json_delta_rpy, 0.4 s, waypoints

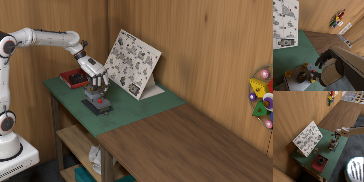R 596 -49 133, 1 0 -100, 35 -94 0, 25, tips 24 49 174, 34 95 178, 9 95 178, -14 57 94, -30 55 85. Camera -600 -1577 1217, 61 62 -49, 72 -69 2

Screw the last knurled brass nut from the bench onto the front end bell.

{"arm": {"position": {"x": -16.0, "y": 13.3, "z": -1.7}, "rotation": {"roll": 0.0, "pitch": 0.4, "yaw": 0.0}, "grip": 0.31, "thumb": {"thumb_x": -5.2, "thumb_y": -19.1, "thumb_z": 2.7}, "index": {"index_x": -0.7, "index_y": 0.7, "index_z": 0.1}, "ring": {"ring_x": -0.1, "ring_y": 0.0, "ring_z": 0.3}, "little": {"little_x": -0.4, "little_y": 0.2, "little_z": -0.6}}}
